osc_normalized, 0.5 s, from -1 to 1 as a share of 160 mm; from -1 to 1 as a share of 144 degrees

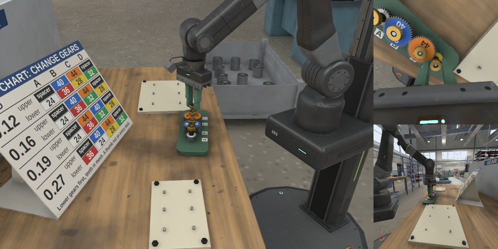R 453 -166 68, 0 0 -100, 22 -97 0, 23. Camera 924 622 529, -43 -75 -50, -87 49 0

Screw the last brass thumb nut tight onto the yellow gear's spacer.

[-0.002, 0.001, -0.002, 0.000, 0.000, -0.053, 0.30]
